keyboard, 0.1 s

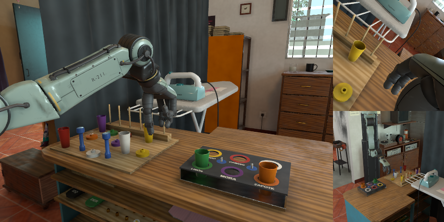R -30 215 698, 1 100 -1, 49 0 87, 60, tips 20 17 149, 31 96 150, 8 96 149, -13 48 80. Base. Camera 349, 0 23 97, 100 1 0

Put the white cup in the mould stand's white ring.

> a24 r1 w15 q2
